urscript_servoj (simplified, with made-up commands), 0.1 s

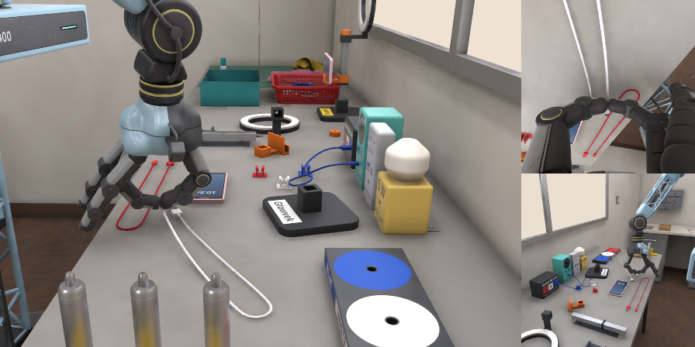R joints 64 56 47 132 -69 37 -170, 452 -139 33, -12 13 -98, -87 -49 4, 0, tips 0 -13 158, 30 108 170, 0 9 160, -30 107 170. Torso joints 577. Camera 721 -830 351, -15 93 -34, 99 16 1
servoj([1.1099, 0.9811, 0.8167, 2.2970, -1.2087, 0.6445, -2.9696])
rq_move(255)
set_thumb([0.000, -0.013, 0.158])
set_index([0.030, 0.108, 0.170])
set_middle([0.000, 0.009, 0.160])
set_ring([-0.030, 0.107, 0.170])
set_torso([0.577])

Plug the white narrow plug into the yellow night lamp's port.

servoj([1.1034, 0.9776, 0.8200, 2.2875, -1.1798, 0.6454, -2.9280])
set_thumb([0.000, -0.011, 0.157])
set_index([0.030, 0.109, 0.169])
set_middle([0.000, 0.005, 0.158])
set_ring([-0.030, 0.109, 0.169])
